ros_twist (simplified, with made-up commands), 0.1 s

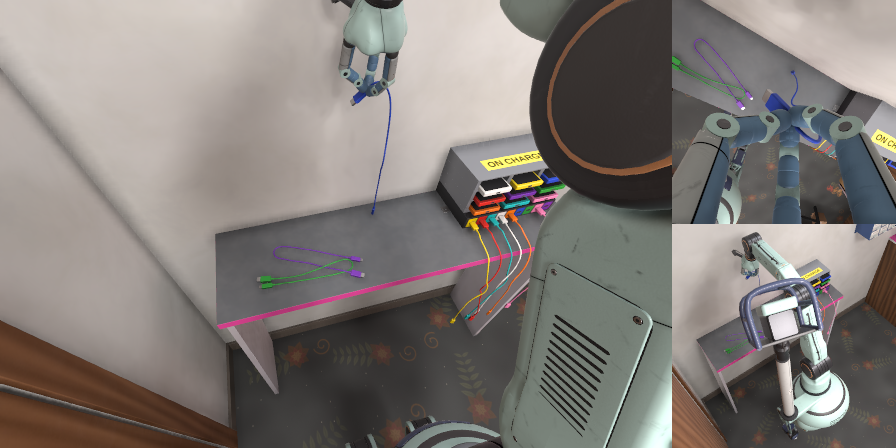R 549 2 1268, 29 0 -96, -1 -100 0, 0, tips 0 -2 141, 6 8 147, -5 9 146. Base. Head -15 50. Camera 47 190 1524, 62 -17 -77, -26 -97 0

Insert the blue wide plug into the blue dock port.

twist: {linear: {x: 0.003, y: -0.032, z: 0.181}, angular: {x: 0.01, y: -0.07, z: 0.00}}
gripper: {position: 0.000}
thumb: {thumb_x: 0.000, thumb_y: 0.000, thumb_z: 0.000}
index: {index_x: 0.000, index_y: 0.000, index_z: 0.000}
middle: {middle_x: 0.000, middle_y: 0.000, middle_z: 0.000}
cmd_vel: {linear: {x: 0.000, y: 0.000}, angular: {z: 0.00}}
head: {pan: 0.00, tilt: 0.00}
